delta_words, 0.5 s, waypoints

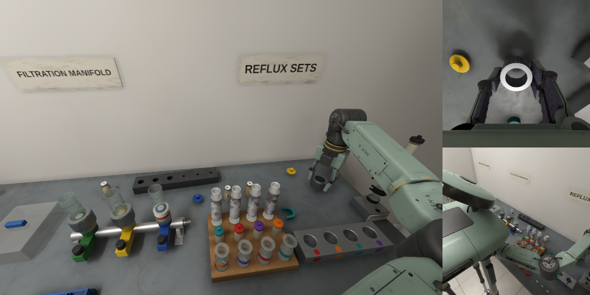R 370 457 464, 0 100 1, 64 1 -77, 51. Base. Camera 1353, 0 55 83, 100 0 0

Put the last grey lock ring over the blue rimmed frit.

R left 101 up 81 near 15 ccw 35 close 13 B500500500
